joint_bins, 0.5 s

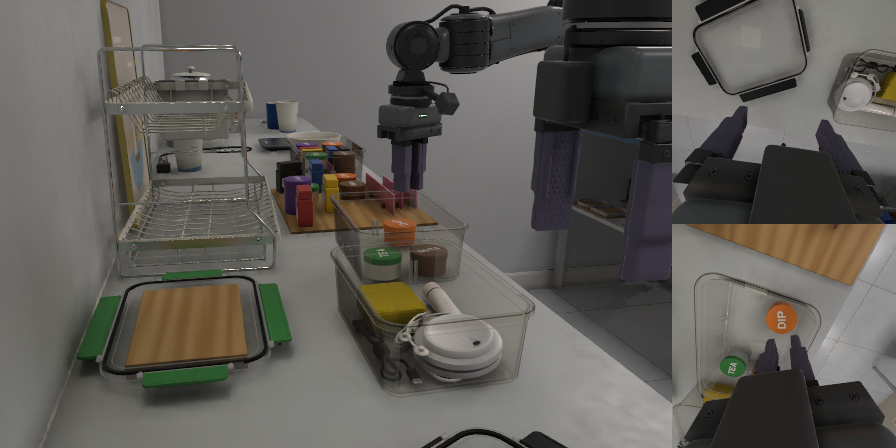R joints -7 2 -23 95 28 -88 57, 361 -141 106, 0 0 -100, -88 -47 0, 20. L joints 3 3 20 98 8 -102 -29, 419 409 197, 0 0 -100, 0 -100 0, 94. Torso joints 757. Base. Camera 674 758 324, -20 -93 -29, -98 21 0

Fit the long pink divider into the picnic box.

109 115 201 141 128 136 109 40 128 128 128 128 128 128 128 255 128 128 128 128
